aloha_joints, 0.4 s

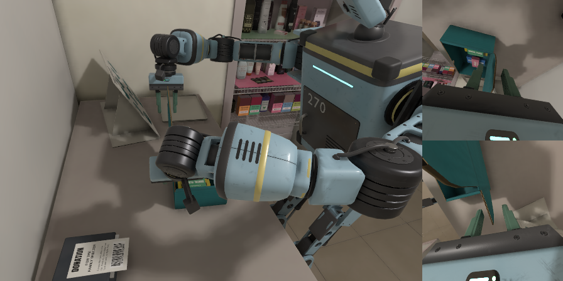R joints 99 35 -72 76 87 -95 -43, 578 -218 1051, 2 16 -99, 99 -12 0, 41. L joints 106 26 -94 59 -56 72 -69, 608 114 1032, -5 -56 -83, 100 -9 0, 40. Torso joints 482. Base. Camera 684 559 1459, -28 -78 -56, -95 29 7
[1.847, 0.455, -1.644, 1.029, -0.980, 1.253, -1.201, 0.37, 1.728, 0.606, -1.265, 1.319, 1.527, -1.659, -0.756, 0.38, 0.482, 0.000, 0.000, 0.000]

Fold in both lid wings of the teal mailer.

[1.848, 0.455, -1.644, 1.033, -0.982, 1.248, -1.193, 0.00, 1.728, 0.604, -1.265, 1.317, 1.526, -1.658, -0.751, 0.01, 0.482, 0.000, 0.000, 0.000]
